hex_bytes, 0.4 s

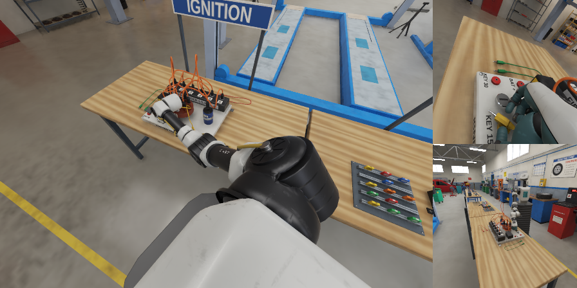R -310 628 601, -21 98 -3, -58 -11 80, 13, tips 17 27 107, 17 67 108, 7 44 74, -10 41 66, -22 39 60. Base. Head -50 55. Camera 664, 1 83 56, 100 -2 0

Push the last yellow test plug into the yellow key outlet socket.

7FE7D3816800800800F0B7FD8408018037A6801800800800800800800800800800800800800800800
